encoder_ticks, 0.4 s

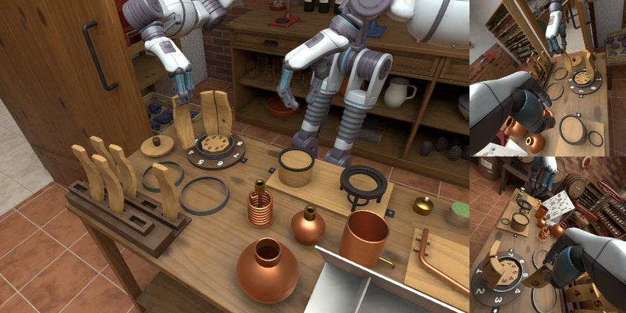R joints 49 32 -40 93 78 -81 -49, 656 -90 240, 3 2 -100, 5 100 2, 9, tips 22 42 152, 29 72 154, 5 72 154. L joints 38 68 -45 136 49 -63 33, 475 210 284, 0 0 -100, -87 50 0, 25, tips 21 -36 153, 30 -81 155, 6 -80 155. Torso joints 568. Base. Camera 996 644 654, -44 -63 -64, -79 61 -6
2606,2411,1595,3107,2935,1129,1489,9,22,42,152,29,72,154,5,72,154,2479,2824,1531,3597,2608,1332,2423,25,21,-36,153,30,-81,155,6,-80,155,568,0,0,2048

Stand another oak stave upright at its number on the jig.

2603,2449,1575,3123,3044,1007,1293,0,23,55,149,29,63,151,6,67,152,2479,2824,1531,3597,2608,1331,2422,25,21,-35,153,30,-81,155,6,-80,155,568,0,0,2048
